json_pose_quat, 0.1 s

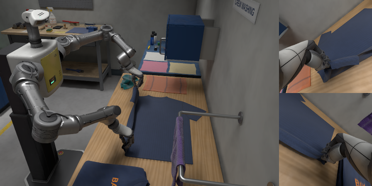R 612 -244 868, 0 0 -100, 100 -4 0, 0, tips 17 42 135, 27 55 136, 7 57 135, -11 51 132. L 618 247 975, 0 0 -100, -100 4 0, 0, tips 17 -40 135, 25 -53 136, 8 -53 136, -11 -51 132. Base. Camera 774 -1153 1749, -9 86 -51, 99 10 1
{"right": {"position": [0.612, -0.244, 0.868], "rotation": [0.000, -0.721, -0.693, -0.001], "gripper": 0.000, "thumb": [0.017, 0.042, 0.135], "index": [0.027, 0.055, 0.136], "middle": [0.007, 0.057, 0.135], "ring": [-0.011, 0.051, 0.132]}, "left": {"position": [0.618, 0.247, 0.975], "rotation": [0.000, 0.692, -0.721, 0.000], "gripper": 0.000, "thumb": [0.017, -0.040, 0.135], "index": [0.025, -0.053, 0.136], "middle": [0.008, -0.053, 0.136], "ring": [-0.011, -0.051, 0.132]}, "base": [0.000, 0.000, 0.000]}

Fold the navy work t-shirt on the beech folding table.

{"right": {"position": [0.615, -0.245, 0.869], "rotation": [0.000, -0.722, -0.692, -0.002], "thumb": [0.022, 0.078, 0.117], "index": [0.019, 0.034, 0.126], "middle": [0.006, 0.046, 0.130], "ring": [-0.011, 0.052, 0.132]}, "left": {"position": [0.630, 0.247, 0.978], "rotation": [-0.001, 0.693, -0.721, 0.002], "thumb": [0.022, -0.079, 0.117], "index": [0.019, -0.033, 0.125], "middle": [0.006, -0.042, 0.130]}}
